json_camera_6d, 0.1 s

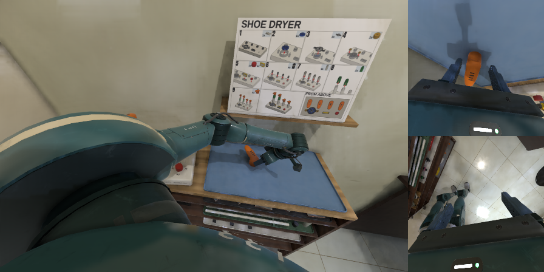R 428 331 33, 0 75 66, 65 50 -57, 110. L 274 116 681, -23 43 87, -86 34 -39, 62. Base. Head 49 41. Camera 608, 0 -75 -66
{"right": {"position": [0.428, 0.331, 0.033], "rotation": [0.760, -0.429, 0.489, 0.650, 0.501, -0.570], "gripper": 0.110}, "left": {"position": [0.274, 0.116, 0.681], "rotation": [0.464, 0.837, -0.291, -0.856, 0.339, -0.390], "gripper": 0.062}, "base": [0.000, 0.000, 0.000], "head": [0.862, 0.720]}

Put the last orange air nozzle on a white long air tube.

{"right": {"position": [0.428, 0.331, 0.033], "rotation": [0.760, -0.429, 0.489, 0.650, 0.501, -0.571], "gripper": 0.110}, "left": {"position": [0.272, 0.116, 0.687], "rotation": [0.464, 0.837, -0.291, -0.856, 0.339, -0.390], "gripper": 0.062}, "base": [0.000, 0.000, 0.000], "head": [0.860, 0.720]}
